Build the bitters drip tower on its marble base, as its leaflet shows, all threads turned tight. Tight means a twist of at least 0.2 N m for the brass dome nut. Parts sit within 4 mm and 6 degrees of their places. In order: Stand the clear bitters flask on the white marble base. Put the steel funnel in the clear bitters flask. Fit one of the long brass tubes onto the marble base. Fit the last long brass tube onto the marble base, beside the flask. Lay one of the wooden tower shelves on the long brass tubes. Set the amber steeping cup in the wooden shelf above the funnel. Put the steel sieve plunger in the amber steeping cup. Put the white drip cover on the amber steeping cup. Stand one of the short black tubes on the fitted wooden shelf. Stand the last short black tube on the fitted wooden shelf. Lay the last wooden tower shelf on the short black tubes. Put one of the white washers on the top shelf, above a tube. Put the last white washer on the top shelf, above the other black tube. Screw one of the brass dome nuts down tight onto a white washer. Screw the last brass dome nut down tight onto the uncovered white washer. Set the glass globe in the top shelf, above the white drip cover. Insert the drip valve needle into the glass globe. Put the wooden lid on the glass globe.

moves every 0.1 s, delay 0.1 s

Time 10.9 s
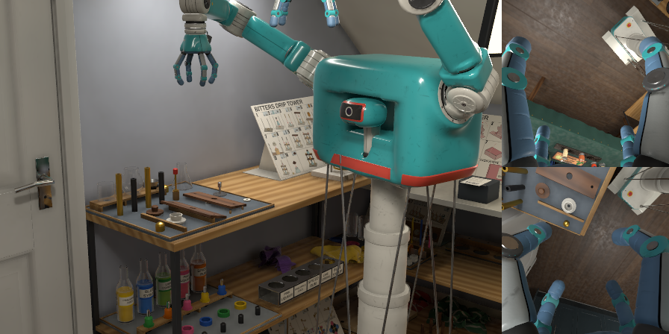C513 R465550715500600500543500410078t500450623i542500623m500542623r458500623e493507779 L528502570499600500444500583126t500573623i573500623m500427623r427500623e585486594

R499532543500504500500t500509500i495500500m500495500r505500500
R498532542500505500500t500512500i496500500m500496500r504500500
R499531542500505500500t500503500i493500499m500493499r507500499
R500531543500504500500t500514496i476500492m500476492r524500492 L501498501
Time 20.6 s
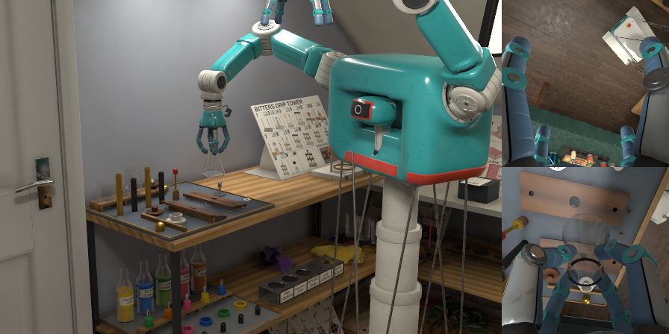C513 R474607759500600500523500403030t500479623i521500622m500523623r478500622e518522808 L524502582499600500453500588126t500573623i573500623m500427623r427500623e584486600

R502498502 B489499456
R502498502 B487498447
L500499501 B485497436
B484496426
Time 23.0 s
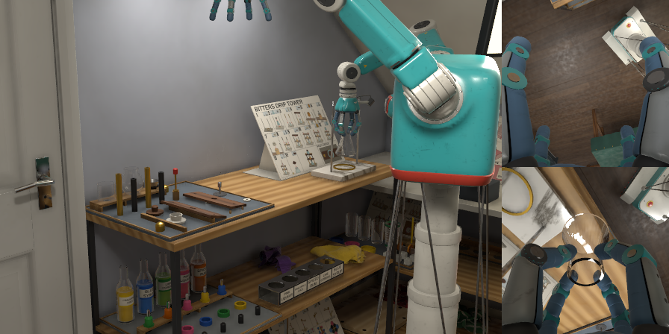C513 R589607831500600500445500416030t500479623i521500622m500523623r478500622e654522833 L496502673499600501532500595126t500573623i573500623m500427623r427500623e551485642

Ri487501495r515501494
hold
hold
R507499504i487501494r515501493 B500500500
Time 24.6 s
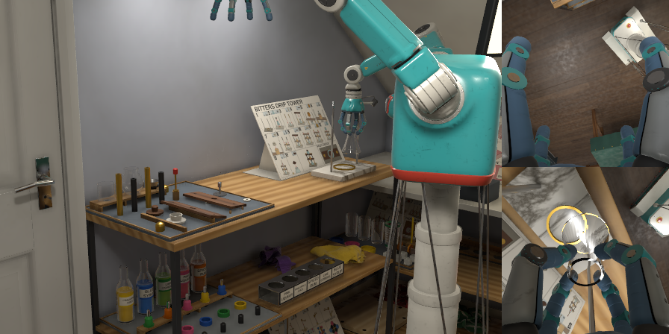C513 R598613864500600499453499412030t500479623i521500623m500523623r478500623e654526834 L496502672499600501531500595126t500573623i573500623m500427623r427500623e551486642

R494523513501498501500i487502495r515502494e476508503
R499519506i487502495r515502494e485507502
R501512501500499500500i487502495r515502494
R500505500i487502495r515502494
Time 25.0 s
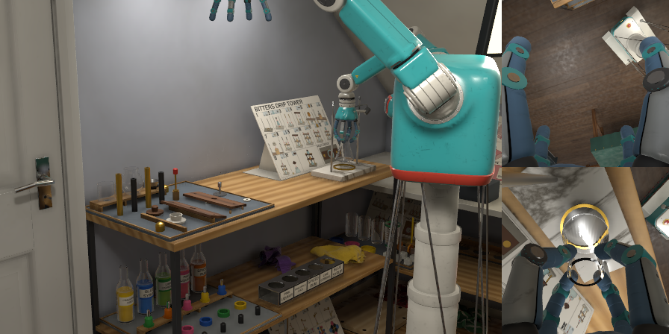C513 R594622870500600499455499411030t500479623i521500623m500523623r478500623e645529836 L496503672499600500531500595126t500573623i573500623m500427623r427500623e551485642

Ri487502494m499484493r515502493
Ri487502494m499484493r515502493
R501498499i487502494m499484493r515502493
Ri487502495r515502494
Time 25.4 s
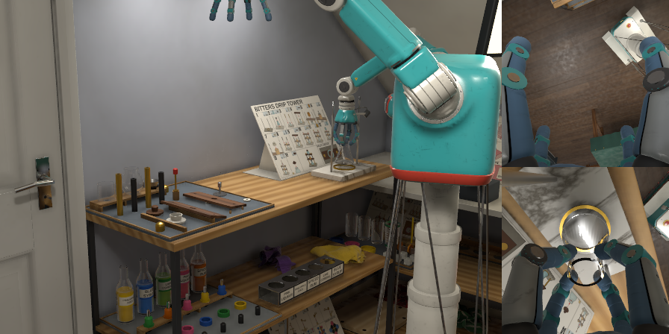C513 R594624871500600499456499410030t500479623i521500623m500523623r478500623e643530836 L496502672499600501531500595126t500573623i573500623m500427623r427500623e551485642

R501500500i487502495r515502494
R501502500501500500500i487502495r515502494
R501503500i487502494m499484493r515502493
R501503500501500499500i487502494m499484493r515502493
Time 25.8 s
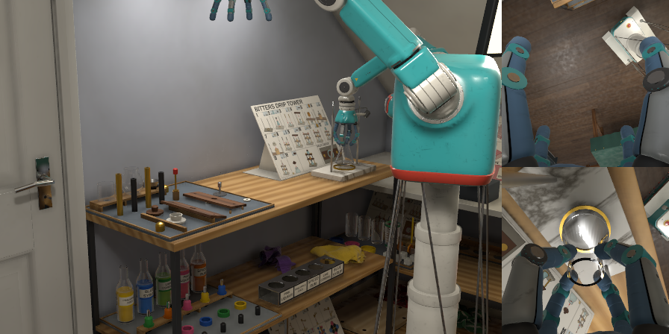C513 R594625871500600500456499410030t500479623i521500623m500523623r478500623e643530836 L496502672499600501531500595126t500573623i573500623m500427623r427500623e551485642

R501503500i487502495m499484494r515502494
R501503500i487502495m499484494r515502494
R501503500i487502495r515502494
R501503500t500514493i487502494m499484493r515502493
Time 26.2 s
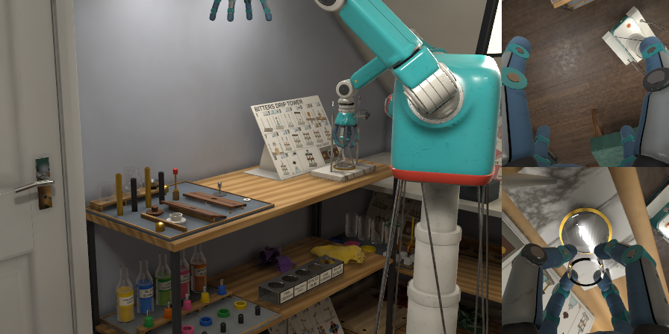C513 R594627871501600500456501410030t500479623i521500623m500523623r478500623e642531836 L496502672499600501531500595126t500573623i573500623m500427623r427500623e551485642

R501503499i487502495m499484493r515502494
R500503499i487502495m499484493r515502494
R500503499i487502495m499483493r515502494
R501503500t500513494i487502495m499483493r515502494
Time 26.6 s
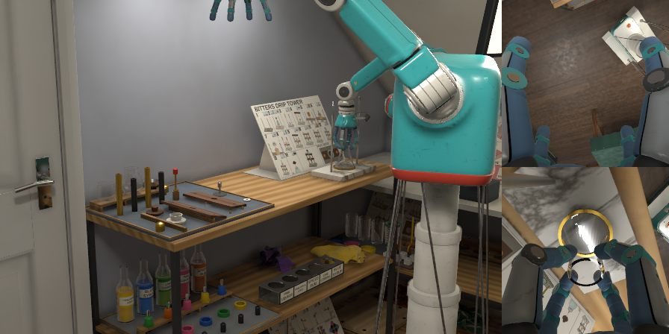C513 R595629871501600500456501410030t500479622i521500623m500523623r478500623e641532836 L496502672499600501531500595126t500573623i573500623m500427623r427500623e551485642

R501498500i487502495m499483493r515502494
Ri487502495m499484493r515502494
Ri487503495m499484493r515503494
Ri487503495m499483493r515503494
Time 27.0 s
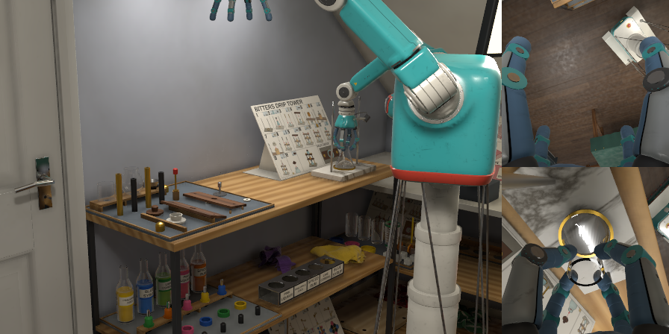C513 R595629871501600500456501410030t500479622i521500623m500523623r478500623e641532836 L496502672499600501531500595126t500573623i573500623m500427623r427500623e551485642

Ri487503495m499483493r515503494
Ri487503495m499483493r515503494
Rt500512494i488502495m499485494r514502494
R500499499t500506498i495501498m500493498r506501498
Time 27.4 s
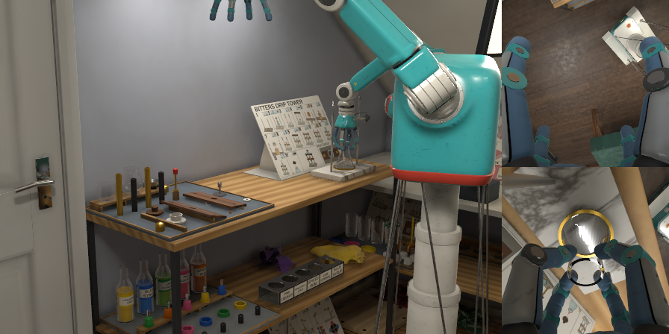C513 R595629871501600500456501410030t500479622i521500623m500523623r478500623e641532836 L496502672499600501531500595126t500573623i573500623m500427623r427500623e551485642

Rt500499500i501500500m500501500r499500500
Rt500498500i502500500m500502500r498500500
R501499500t500497500i503500500m500503500r497500500
Rt500497500i504500500m500504500r496500500
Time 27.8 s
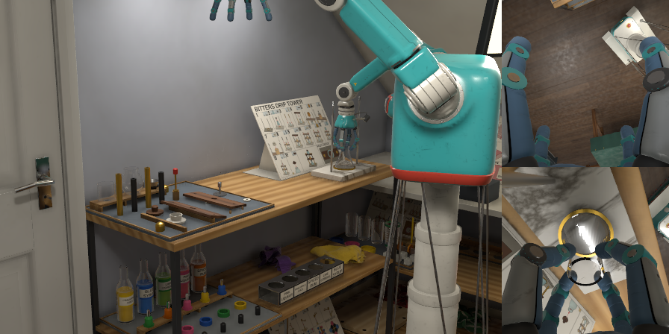C513 R594629871501600500456501410034t500477623i523500623m500525623r476500623e641532836 L496502672499600501531500595126t500573623i573500623m500427623r427500623e551485642

Rt500495500i506500500m500505500r495500500
Rt500495500m500503500
hold
hold
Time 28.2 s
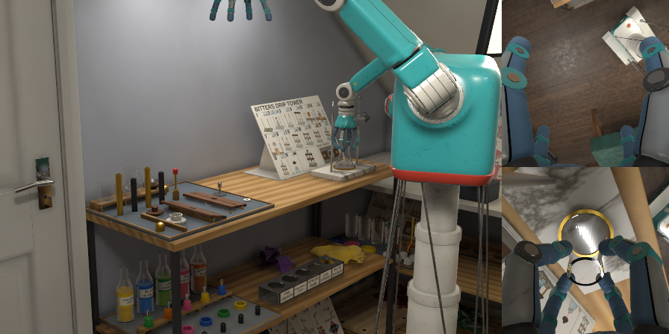C513 R594629871501600500456501410043t500472623i528500623m500529623r472500623e641532836 L496502672499600501531500595126t500573623i573500623m500427623r427500623e551485642

hold
R501494500
R501487499t500498500i502500500m500502500r498500500
R501479497t500491500i509500500m500509500r491500500
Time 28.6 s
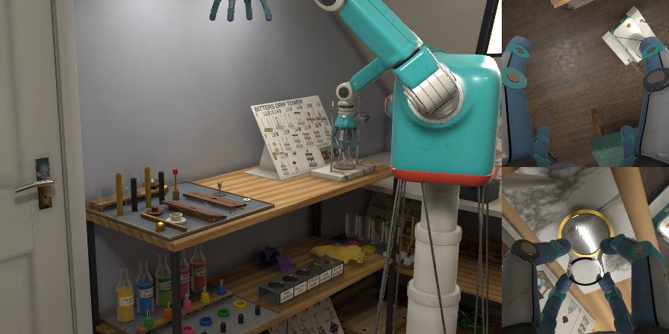C513 R594628871501600500456501410045t500471623i529500623m500529623r470500623e641532836 L496502672499600501531500595126t500573623i573500623m500427623r427500623e551485642

R503471494500501499500
R506472488500502499500
R508478482500502500500
R510487475500502500500
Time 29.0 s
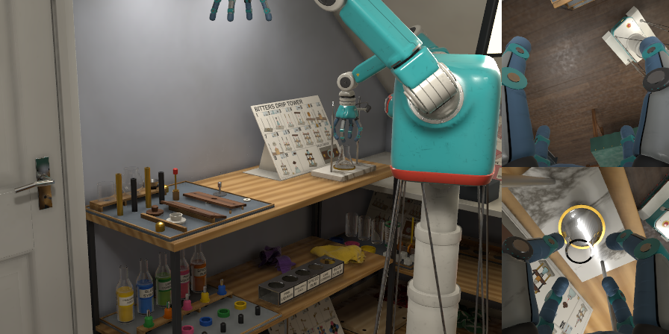C513 R595618868501600500454501411061t500462623i537500623m500537623r463500623e648527835 L496502672499600501531500595126t500573623i573500623m500427623r427500623e551485642

R511494470500502500500
R510499468499503500500
R505502467
R498505467500502500500
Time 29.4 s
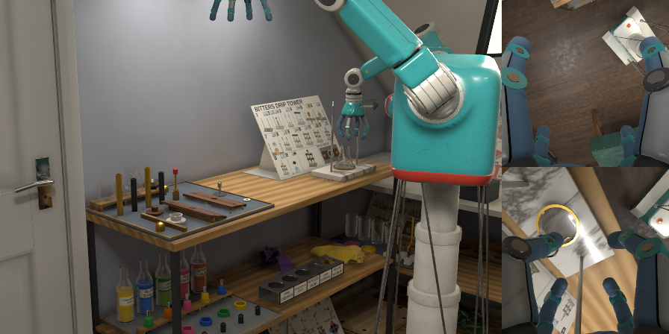C513 R599615856501600500451501413063t500462623i538500623m500538623r462500623e657525834 L496502672499600501531500595126t500573623i573500623m500427623r427500623e551485642

R492506466500502500500
R484507464499503500500
R478507463499503500500
R473508463500503500500e468499502
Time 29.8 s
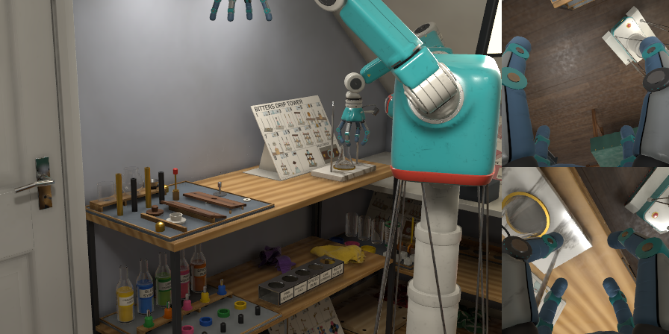C513 R595618841501600500448501414063t500462623i538500623m500538623r462500623e655525834 L496502672499600501531500595126t500573623i573500623m500427623r427500623e551485642

R471508465500503501500e462498500
R476506473
R484503483500502500500
R493501492
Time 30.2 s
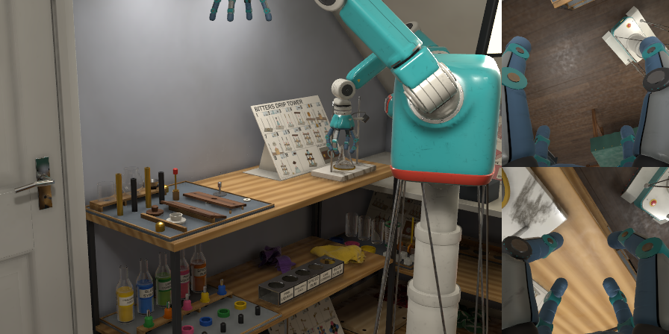C513 R584622827501600500445500416063t500462623i538500623m500538623r462500623e641525835 L496503672499600501531500595126t500573623i573500623m500427623r427500623e551485642

hold
R500499500
hold
hold
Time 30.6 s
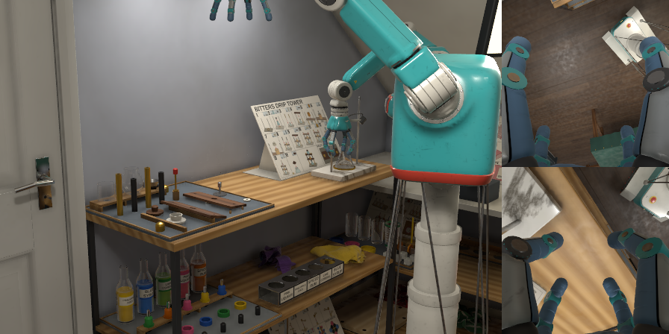C513 R581622825501600500444501417063t500462623i538500623m500538623r462500623e638525834 L496502672499600501531500595126t500573623i573500623m500427623r427500623e551485641

B501500503
B504500511
B508500523
R500499499 L500499499 B512501535
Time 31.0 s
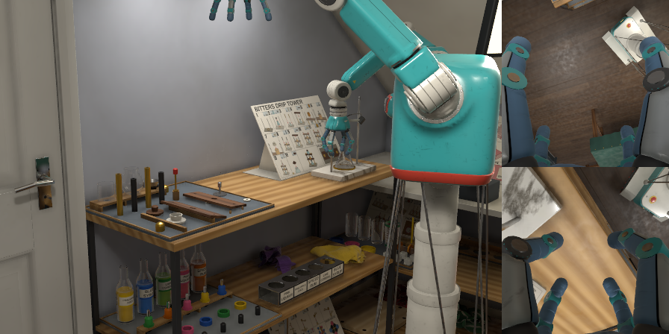C513 R580622825501600500445501417063t500462623i538500623m500538623r462500623e636525835 L495502671499600501530500595126t500573623i573500623m500427623r427500623e551485641

L500499498 B515502546
R498499499 B518503555
B521505563
L500499499 B524507567
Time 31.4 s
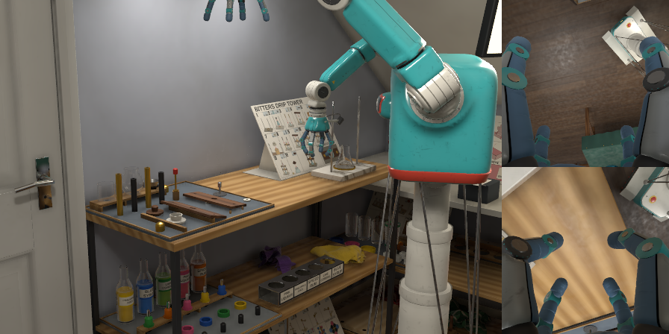C513 R558622820501600500455501411063t500462623i538500623m500538623r462500623e612525837 L493502657499600500519500598126t500573623i573500623m500427623r427500623e552485634

B526508566
B528511562
B529513557
B529515557
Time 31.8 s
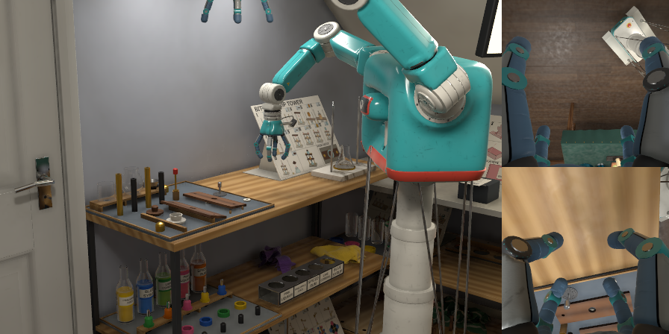C513 R517622802501600500479501402063t500462623i538500623m500538623r462500623e566525832 L495502628499600500494500600126t500573623i573500623m500427623r427500623e557485620

B529517557
B528519556
B527521553
B525523547
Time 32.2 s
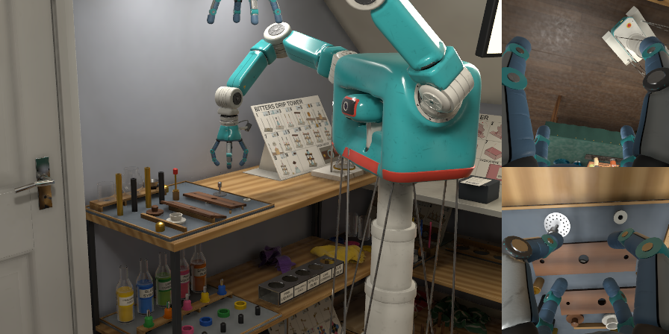C513 R482622777501600501502501400063t500462623i538500623m500538623r462500623e523525817 L500502603499600500471500596126t500573623i573500623m500427623r427500623e563485609

B523525540
B520527533
R501498500 L500499500 B516529525
B512531515
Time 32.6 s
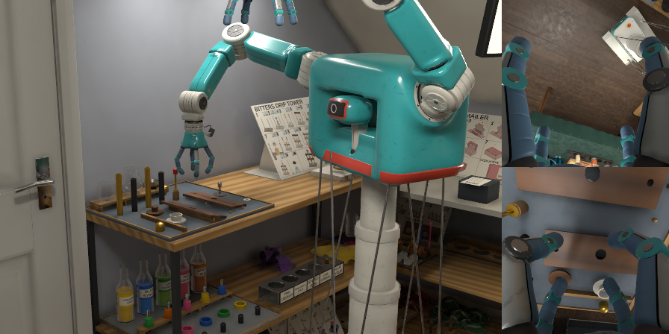C513 R457622750501600501520501402063t500462623i538500623m500538623r462500623e490525798 L508502583499600500454500589126t500573623i573500623m500427623r427500623e569485601

B508532505
R502499502 B504533495
R503499503499500500500 L502497502
L502497503
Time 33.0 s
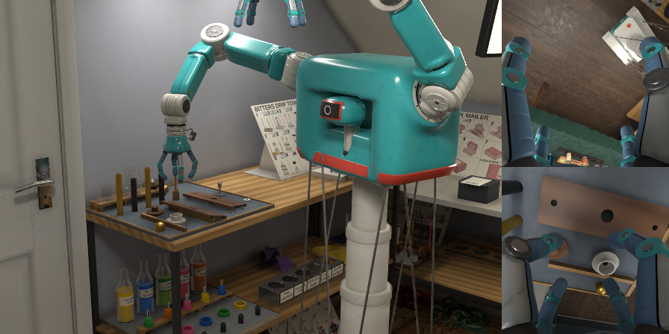C513 R448622738501600501528501404063t500462623i538500623m500538623r462500623e477525788 L511503574499600500447500585126t500573623i573500623m500427623r427500623e571485598

hold
R500498499
hold
hold
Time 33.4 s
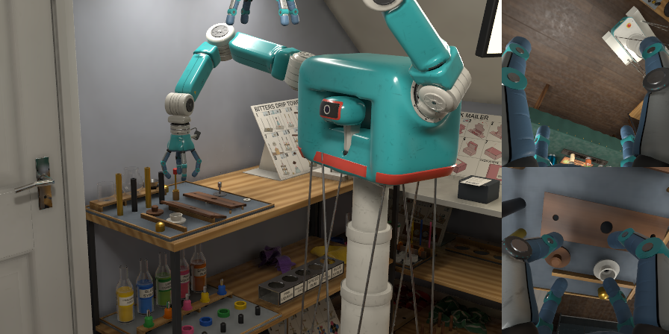C513 R450622742501600500525500403063t500462623i538500623m500538623r462500623e480525791 L508502577499600500449500586126t500573623i573500623m500427623r427500623e567485598

hold
hold
hold
hold
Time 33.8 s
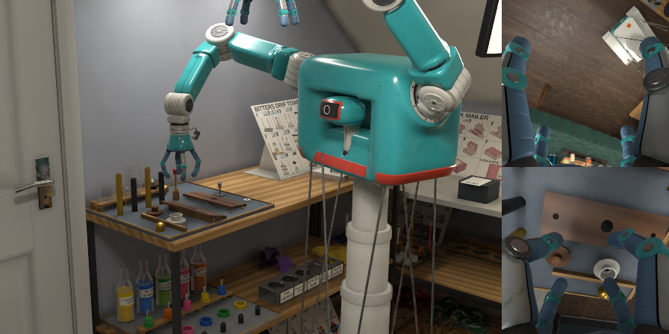C513 R450622742501600500525500403063t500462623i538500623m500538623r462500623e480525791 L508502577499600500449500586126t500573623i573500623m500427623r427500623e567485598

R497497506500501500500 B500500500
R493493513500502500500
R486490524500503500500
R479486531500504500500 L504498500
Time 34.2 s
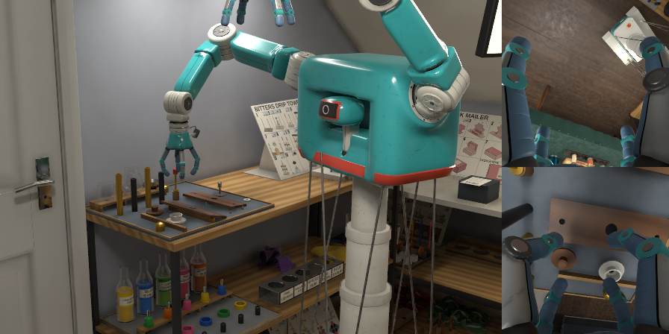C513 R448621745501600500523500403063t500462623i538500623m500538623r462500623e481525793 L506503577499600500450500587126t500573623i573500623m500427623r427500623e566485598

R476484539500506500500
R474486544500506500500
R472491545500506500500 L498499501
R472497544500506500500
